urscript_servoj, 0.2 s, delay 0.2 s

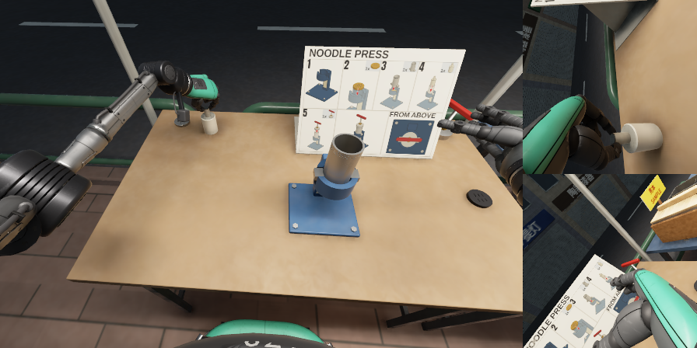R joints -10 13 27 136 27 -47 84, 481 -353 260, 85 51 -16, 50 -86 -9, 96, tips 15 -12 123, 21 106 124, 4 106 125, -13 107 122, -28 104 102. L joints 61 25 -42 54 59 -49 -60, 723 216 97, 44 24 -86, -49 87 -1, 4, tips 15 -32 124, 16 -59 125, 6 -43 71, -10 -40 63, -21 -39 57. Torso joints 293. Base. Head 3 47. Camera 112 5 523, 63 4 -78, 6 -100 0
servoj([-0.1749, 0.2234, 0.4708, 2.3745, 0.4782, -0.8268, 1.4712]) # right
rq_move(0) # right
set_thumb([0.015, -0.012, 0.123]) # right
set_index([0.021, 0.106, 0.124]) # right
set_middle([0.004, 0.106, 0.125]) # right
set_ring([-0.013, 0.107, 0.122]) # right
set_little([-0.028, 0.104, 0.102]) # right
servoj([1.0636, 0.4375, -0.7317, 0.9506, 1.0352, -0.8624, -1.0532]) # left
rq_move(243) # left
set_thumb([0.015, -0.032, 0.124]) # left
set_index([0.016, -0.059, 0.125]) # left
set_middle([0.006, -0.043, 0.071]) # left
set_ring([-0.010, -0.040, 0.063]) # left
set_little([-0.021, -0.039, 0.057]) # left
set_torso([0.293])
set_base([0.000, 0.000, 0.0000])
set_head([0.0573, 0.8122])

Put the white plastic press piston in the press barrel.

servoj([-0.1763, 0.2233, 0.4721, 2.3756, 0.4797, -0.8263, 1.4710]) # right
servoj([1.0724, 0.4523, -0.7314, 0.9977, 1.0212, -0.8952, -1.0141]) # left
rq_move(255) # left
set_thumb([0.017, -0.049, 0.119]) # left
set_index([0.019, -0.041, 0.119]) # left
set_middle([0.007, -0.044, 0.066]) # left
set_ring([-0.010, -0.041, 0.058]) # left
set_little([-0.021, -0.040, 0.053]) # left
set_base([0.000, 0.000, -0.0005])
set_head([0.0547, 0.8106])
